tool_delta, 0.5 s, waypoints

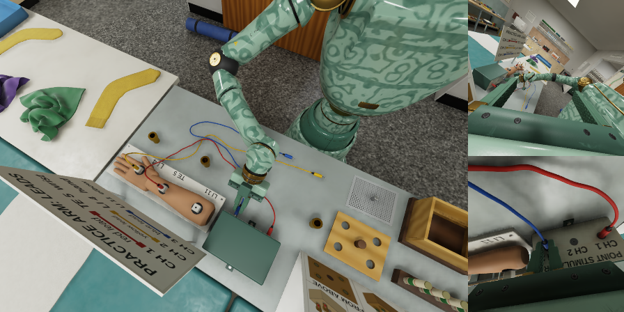R -4 682 102, -32 74 -59, 87 -2 -49, 11. L 457 320 53, -91 7 40, 33 -44 84, 110. Base. Camera 737, -3 93 38, 100 3 0

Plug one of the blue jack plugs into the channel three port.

R490500509500499500489 L500500500 B500500500
